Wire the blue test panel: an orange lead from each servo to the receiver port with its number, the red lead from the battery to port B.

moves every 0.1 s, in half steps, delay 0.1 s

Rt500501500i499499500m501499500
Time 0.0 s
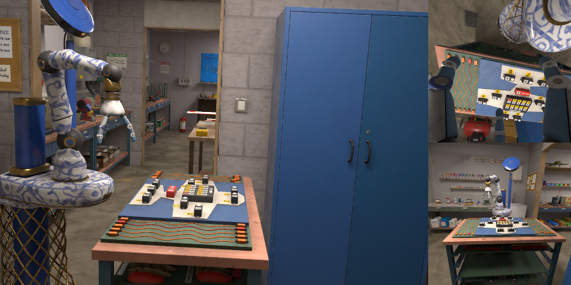C508 R404560648501600500536500593142t500418647i571541647m429541647e331490684

Ri496498501m504498501
Rt500519506i484491505m516491505
Rt500523507i484491505m516491505
Rt500523506i484491504m516491504
Rt500527502i484491502m516491502
Rt500530498i484491501m516491501
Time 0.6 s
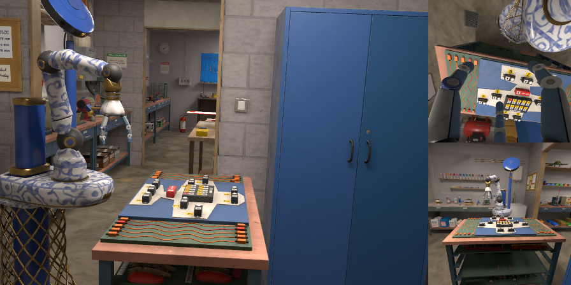C508 R404560648501600500536500593105t500442654i553531652m447531652e331490684

Rt500530496i484491500m516491500
Rt500529492i484491499m516491499
Rt500528489i484491498m516491498
Rt500526487i487492498m513492498
Rt500524484i490494497m510494497
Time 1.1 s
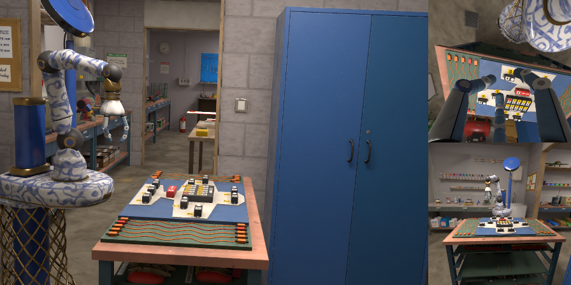C508 R404560648501600500536500593037t500489644i530517651m470517651e331490684

Rt500522482i494496497m506496497
Rt500519481i495497497m505497497
R500494500t500515484
R500484500t500513481e500484500
R500476500t500510487e500472500
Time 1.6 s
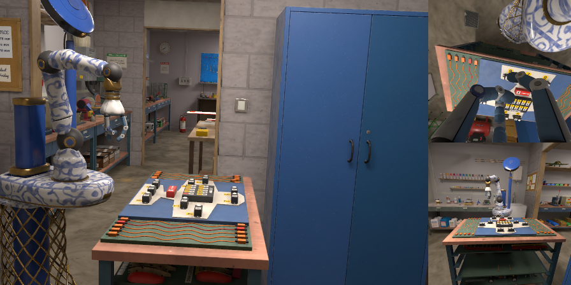C508 R404559648501600500536500593029t500520618i521512647m479512647e331490684

R500480500t500505491i499500499m501500499e500474500
R500490500t500502495
hold
Rt500500496
Rt500500496
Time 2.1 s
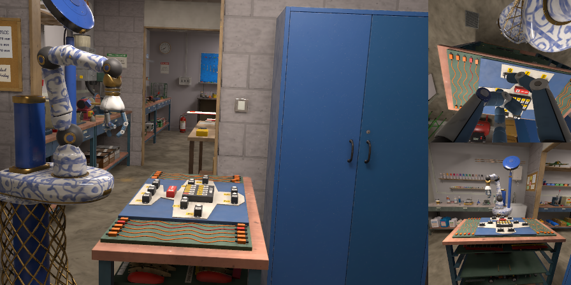C508 R404556648501600500536500593033t500528605i519512646m481512646e331486684

R500500500t500500496
Rt500500496 B501502500
Rt500500498 B504511500
B510526500
B515540500
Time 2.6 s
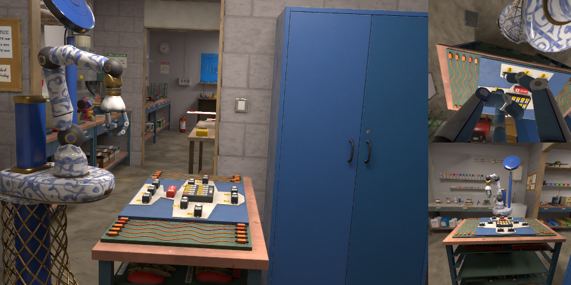C508 R405556650501600500536500593033t500528600i519512646m481512646e332486685

Rt500500501 B519547500
B519547500
Rt500501502 B516540500
Rt500501502 B511528500
B505513500
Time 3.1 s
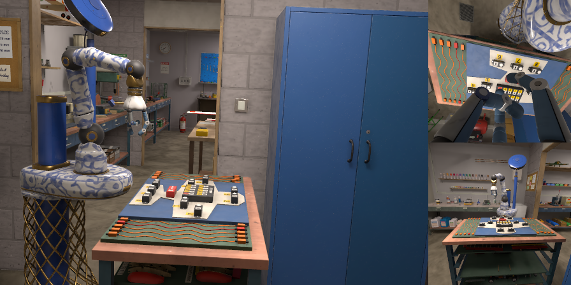C508 R423556670500600499536501593033t500528602i519512646m481512646e350486705

hold
hold
hold
hold
hold
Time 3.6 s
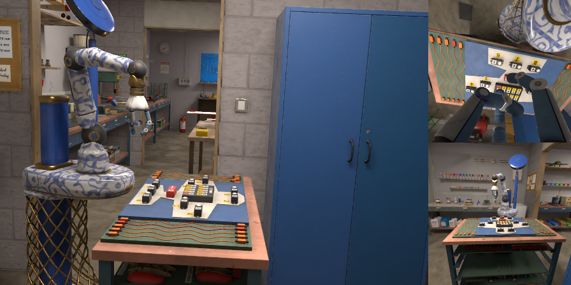C508 R423556670501600500536500593033t500529602i519512646m481512646e350486706

hold
R506504508499498498500
R515508516497494497500
R528514531496488495500
R539520545497484493500
R556528563494478489500
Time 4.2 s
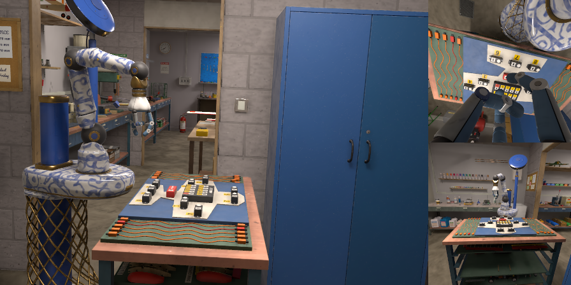C508 R426558673503600498532501595034t500529602i519512646m481512646e351486706

R568534574493474488500
R576540585490470488500
R580542590489468486500
R581542591487468484500
R584542591487468484500
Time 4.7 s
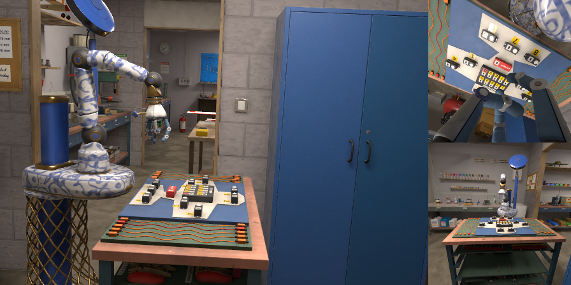C508 R445567693513599492508507599034t500529602i519512646m481512646e359484709

R584542591486468486500
R583544590484468487500
R583544593484468487500
R583542593484468487500
R584542591483468488500
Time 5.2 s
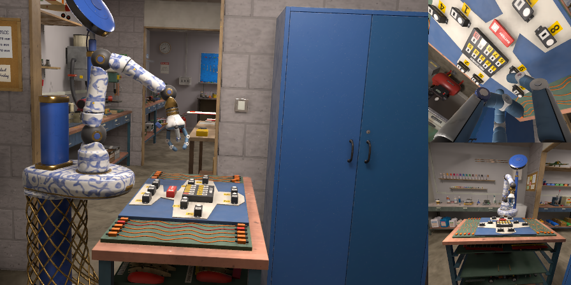C508 R468578716527595484481522596034t500529602i519512646m481512646e377484720

R583542590483468488500e572526573
R584544591481468489500
R584542591478470489500
R586542590478470489500
R586544590478470489500
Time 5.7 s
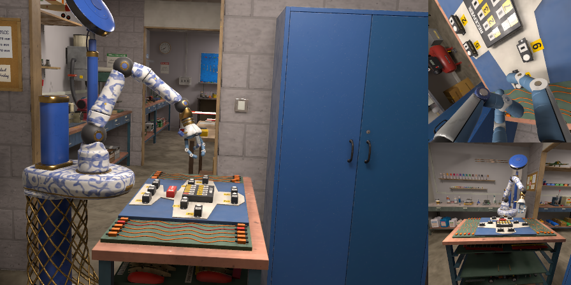C508 R490589740540589477458540582034t500529602i519512646m481512646e397492740

R584544589477472490500
R583544590477472490500
R582544585477474490500e549582573
R577544579478476492500e544586567
R566546565482480494500
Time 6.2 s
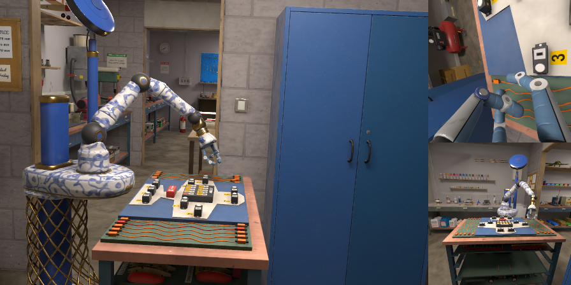C508 R512601764552580470444558559034t500529602i519512646m481512646e413511759

R553548547485484494500
R541542529491488495500
R528536516495492497500
R515526506497496497500
R507518499
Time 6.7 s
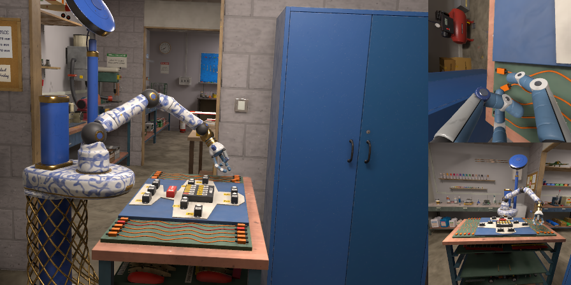C508 R526613775558575468439566544034t500529602i519512646m481512646e422529768

hold
R502500499500500500500
hold
hold
R515510493
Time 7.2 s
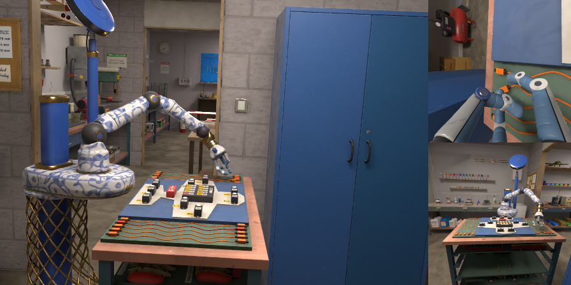C508 R526615776559574468439567543033t500529602i519512646m481512646e423530769

R530522489
R538532487
R538532487
R527528491
R513524494
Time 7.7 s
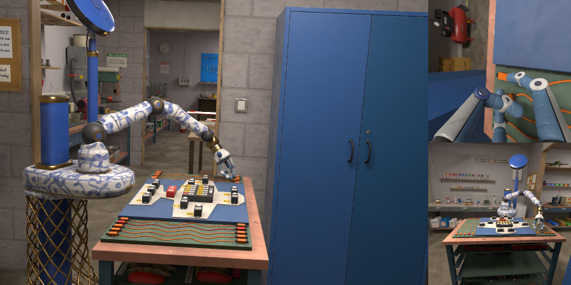C508 R533621773559574468439567543034t500529602i519512646m481512646e429538767

R504520499
R502514499
R502508499
hold
hold
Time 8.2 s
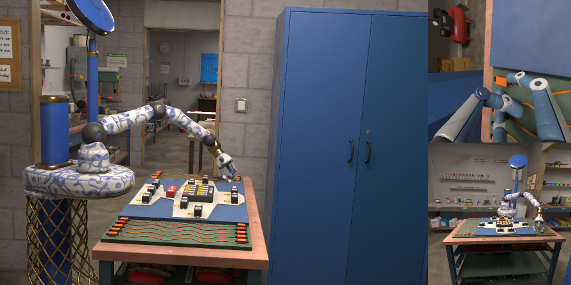C508 R535625772559574468439567543034t500529602i519512646m481512646e431542766

hold
Rm499500501
R500502500
R500504500
R500506500
R500498500m501502499
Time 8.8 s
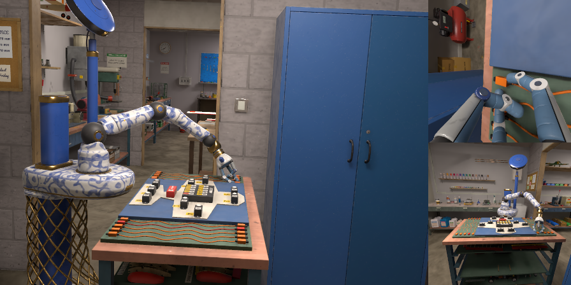C508 R535626772559574468439567543034t500529602i519512646m480510647e431542766

Rm501504499
Rm501504499
Rm499502500
Rm498501501
Rm498500502
R500500503m497499502
R499500508m498499502
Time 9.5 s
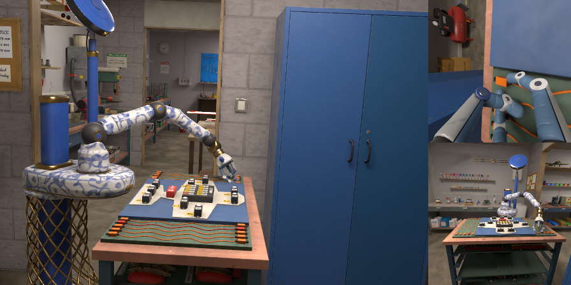C508 R535625772559574468439567543034t500529602i519512646m480512647e431542766

R500500516m499499501
R499500521m501500500
R500500523m503501498
R500500523m504502497
R498496520m503504497
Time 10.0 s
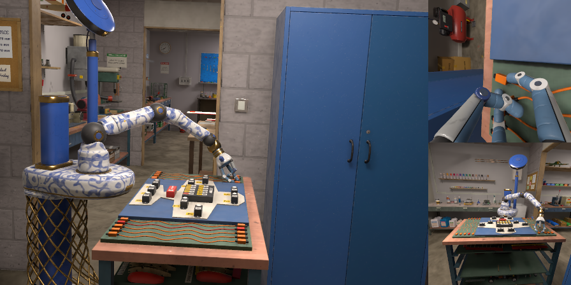C508 R535625777559574468439567543033t500529602i519512646m480510647e431544767

R496488511m501505498
R491480502497492497500m498505500
R483476498492472491500m497501502
R475480495488458489500m497498502
R472484494486454486500
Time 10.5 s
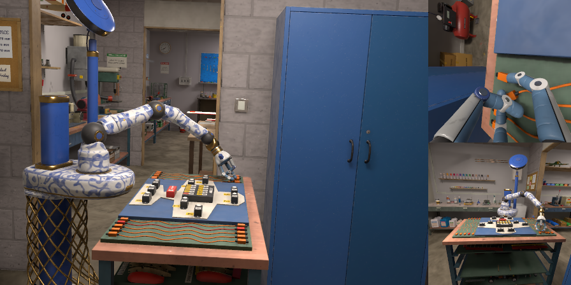C508 R534622779564572472438570536034t500529602i519512646m482515645e427539769

R478488495487460487500
R486492499492478493500m500499500
hold
hold
hold
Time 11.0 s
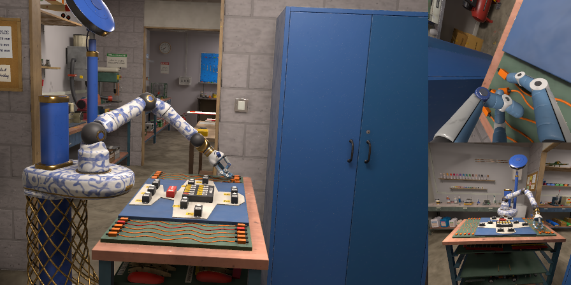C508 R529619779575565485437576513034t500529602i519512646m480512646e417532776

R493508495
R488516492
R485522491
R491522492
R496518495
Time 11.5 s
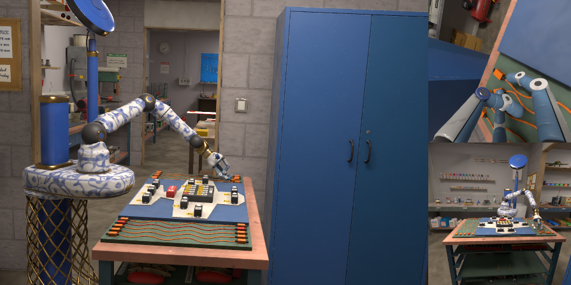C508 R527623777575565485437576513034t500529602i519512646m480512646e415535779

R500512497
R502506499
Rm501499501
hold
R500500500m500500502
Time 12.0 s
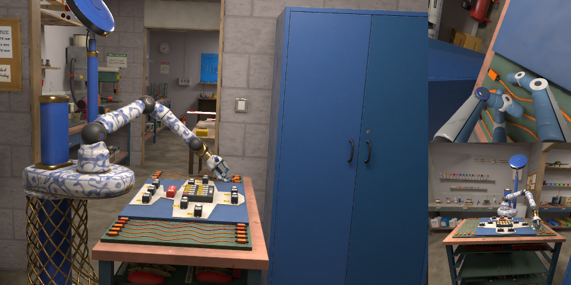C508 R527625777575565484437576513033t500529602i519512646m481511646e415536779

hold
Rm499501501
Rm499501499
R500500500m499501498
R500502500
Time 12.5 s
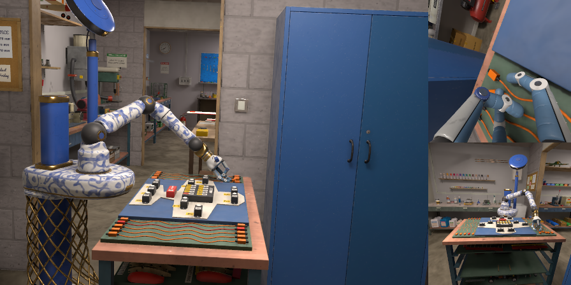C508 R527625777575565484437576513033t500529602i519512646m481511648e415536779

R500506500
R500506500m500500501
R500508500m499501502
R500508500m499502503
R500508500m497503503
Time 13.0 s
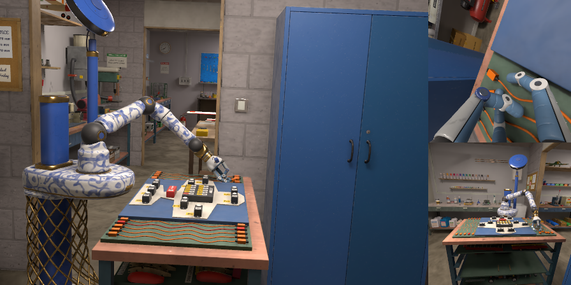C508 R527626777575565484437576513033t500529602i519512646m482510646e415537780

R500498500m495505503
Ri501501501m494508503
Ri501501501m493510502
Rm493509500
Rm494509499
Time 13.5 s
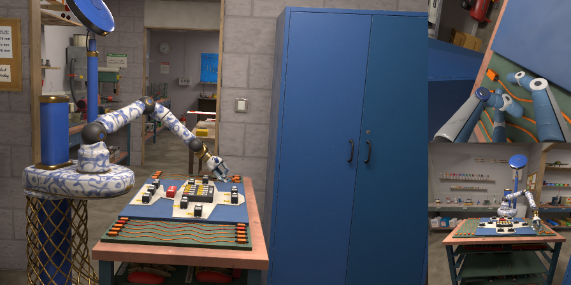C508 R527626777575565484437576513034t500529602i520512647m480511648e415537780

Rm495508499
R500502500m497506500
Rm500504501
Rm503502502
Rm508498501
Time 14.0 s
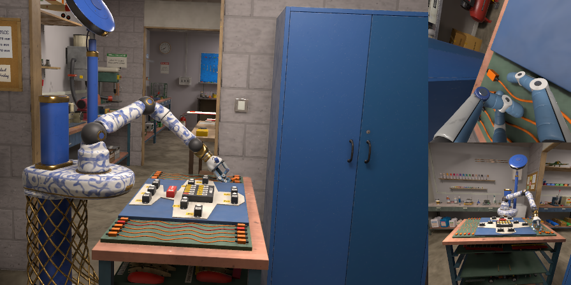C508 R527626777575564485437576513036t500529602i520512647m478513645e415537780

R500502500m507498501
R501502504m507497501
R500500510m502499501
R500500513i499499499m498500501
R502500509i498499499m494502500
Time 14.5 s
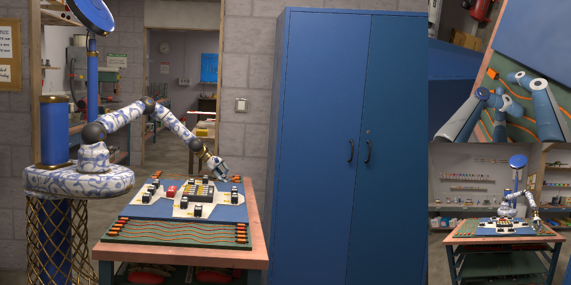C508 R527626778575565484437576513030t500529602i520512647m486510647e416537780

R503500497i499500499
R507500487
R511500486m496502500
R518500491m498502500
R523500497i501500501m499501500
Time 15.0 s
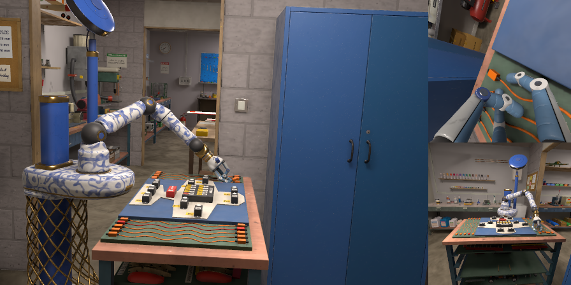C508 R529626777575565485437576513033t500529602i519511646m480511646e418538778

R524502498m500502500
R526502500m500501500
R524500501m500502501
R520502499i499500500m499503502
R511504501m499503503
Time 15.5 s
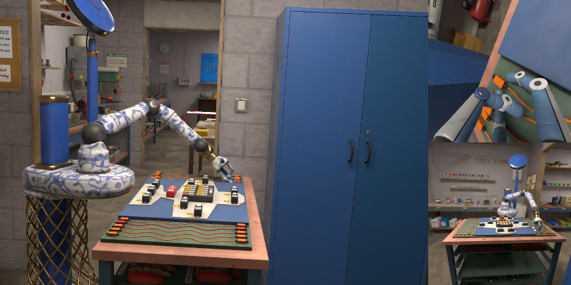C508 R535627777575565484437576513033t500529602i520511647m481511646e423540774

Rm498504503
Rm496504502
R502504499m495505502
Rm494506501
Ri501500500m493507501
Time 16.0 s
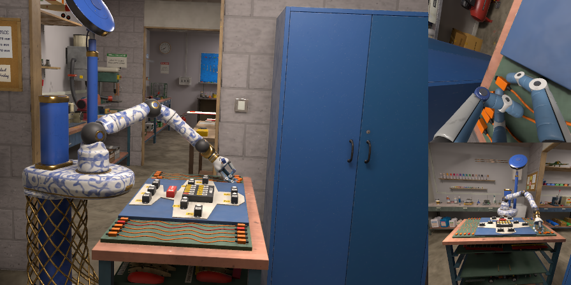C508 R536627777575565485437576513032t500529602i519511647m481511647e424540774

R503506500m493507500
Ri501501500m492507500
R501506502m492508501
Ri501502500m492508503
Ri501503500m496506503
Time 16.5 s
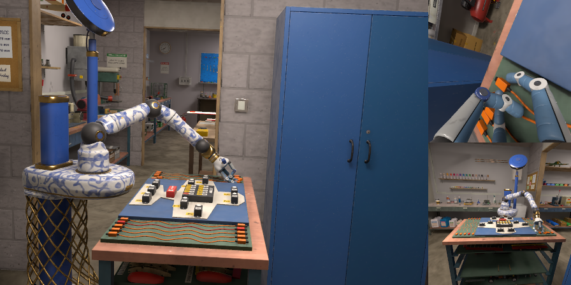C508 R536627777575564484437576513034t500529602i519511646m480511645e424540773

Ri502504501m500504503
Ri493498501m507498501
R500506500m507498501
Rm507498501
Rm508498501
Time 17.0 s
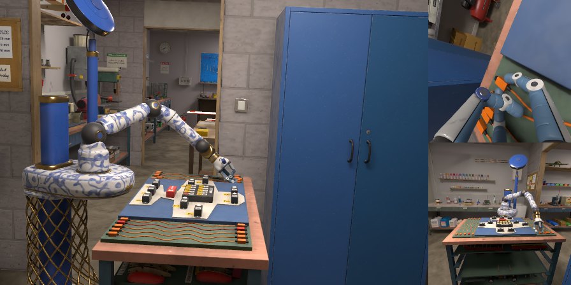C508 R536627777575565485437576513026t500529602i515508647m484508646e424540774

Rm508499500
Rm509500500
Rm511500498
Rm511501498
Ri496501499m510501498
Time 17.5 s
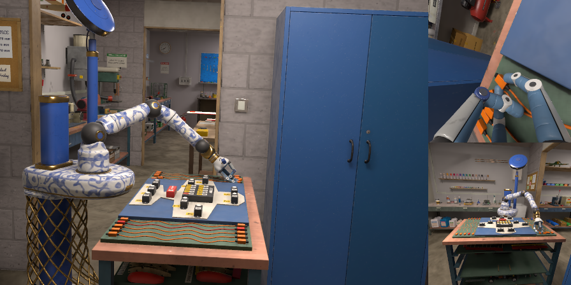C508 R536627777575564485437576513024t500529602i516507648m487506649e424540774

Rm509502498
hold
hold
Ri490496498m508497495
Ri488496497m510496495
hold
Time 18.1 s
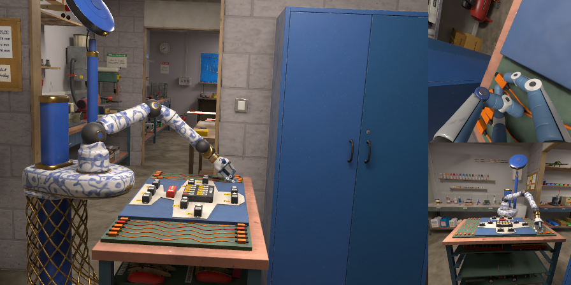C508 R536627777575564485437576513024t500529602i516506648m488505648e424540774

Ri489499496m510499496
Ri490500497m510500496
hold
Rm510501496
hold
hold
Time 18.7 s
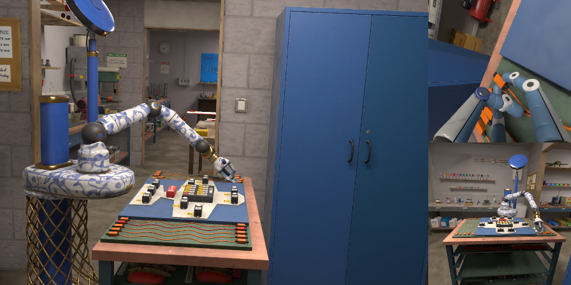C508 R536627777575564484437576513023t500529602i516505649m487503648e424541774

Ri484496494m513498494
Ri484496493
hold
Rm514500493
Ri486497494m514500494
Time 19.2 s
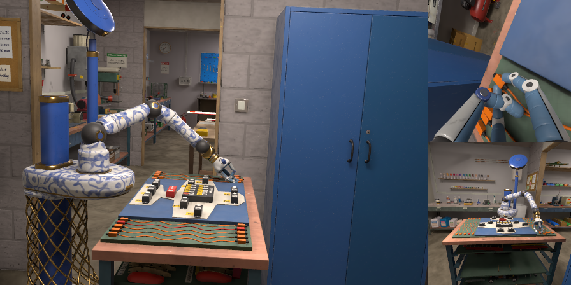C508 R536628777575564484437576513022t500529602i515504648m487502648e424541774

hold
hold
hold
hold
R500496500
R500488500
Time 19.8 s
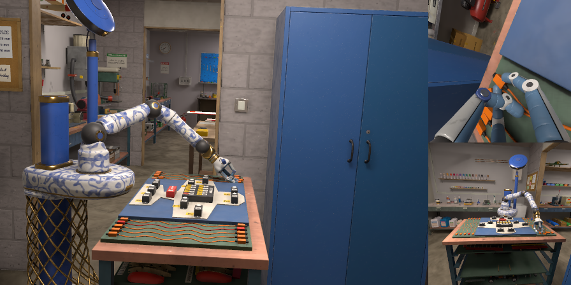C508 R536627777575564484437576513022t500529602i515504648m487502648e424540774

R500474500502500499500
R497460497504502502500
R493442488512504506500
R487430472520506509500
R479422452530510515500
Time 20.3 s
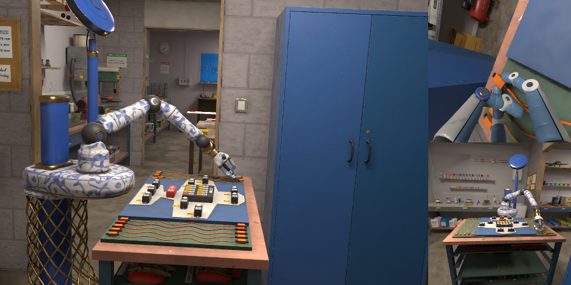C508 R535617775573567487436574519022t500529602i515504648m487503648e424528766

R471420436539516520500
R461422416547520526500
R455426403552522533500
R451428395552524535500
R450430394551526538500
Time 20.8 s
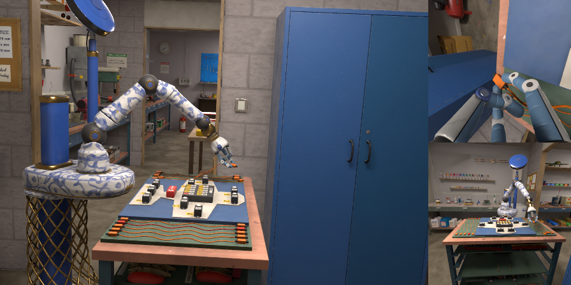C508 R527600758559581502430550550022t500529602i515504648m487503648e424508735

R450434394551528541500
R450434391550528542500e469488389
R450434391548528543500
R450436394545528546500
R452440392542528549500
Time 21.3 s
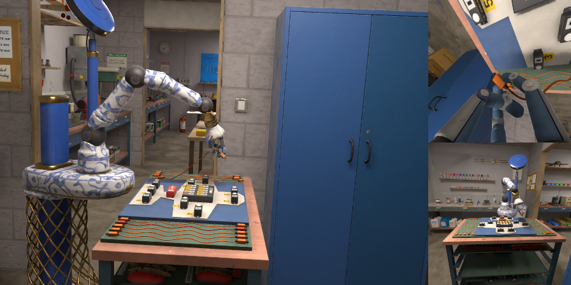C508 R512584730533590528439498579022t500529602i515504648m487503648e415501702

R453446391540528550500
R458464400537528552500
R464488414534526555500
R473524435530524553500
R481556451525520547500
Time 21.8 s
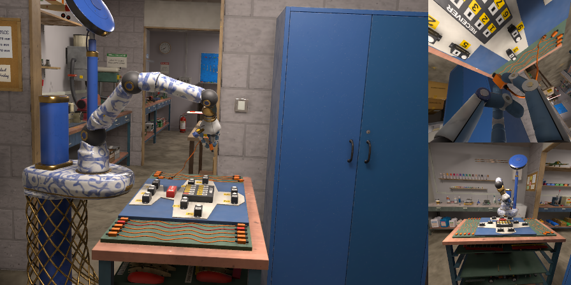C508 R499573703502583555477446581022t500529602i515504648m487503648e419512683

R487586472519516536500
R494606487513510528500
R499608496507506518500
R500598500503504507500
R498578501
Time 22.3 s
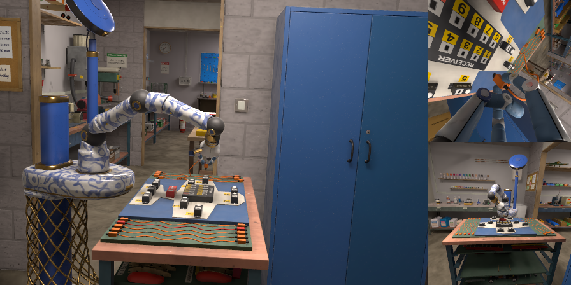C508 R496594698488574566501433575022t500529602i515504648m487503648e428526677

R499558498
R500536500
R500522500
R500510500
hold
